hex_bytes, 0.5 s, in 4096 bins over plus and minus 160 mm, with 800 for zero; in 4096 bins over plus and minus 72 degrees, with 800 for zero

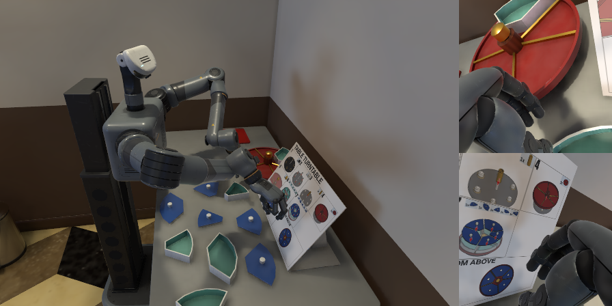R 166 688 766, 13 99 -9, 81 -16 -57, 26, tips 16 26 124, 25 69 125, 6 68 124, -13 40 67. L 64 758 1105, -11 99 -10, -63 -15 -76, 27, tips 17 -25 124, 25 -69 125, 6 -68 125, -13 -40 66. Base. Camera 841, 1 51 86, 100 -2 0

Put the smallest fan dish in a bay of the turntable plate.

7F780B804804802807B8F80080080080080080080080080080080080083D84C8EE7F0800806B82800800800800800800800800800800800800800800800
